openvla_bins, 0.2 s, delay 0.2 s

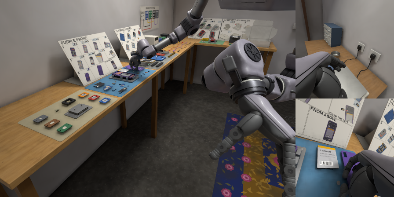R -101 -216 1331, -4 89 45, -51 -41 76, 4, tips 16 33 109, 22 59 110, 5 44 74, -11 40 66, -27 37 60. L 170 125 295, -48 88 -4, -73 -37 58, 96, tips 15 12 123, 26 -105 124, 5 -106 125, -16 -106 122, -40 -102 103. Base. Camera 457, -1 -88 -48

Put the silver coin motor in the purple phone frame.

128 128 128 128 128 128 11 128 128 128 128 128 128 128 128 128 128 128 128 128 128 128 128 128 128 128 128 128 255 128 128 128 128 128 128 128 128 128 128 128 128 128 128 128 128 128 128
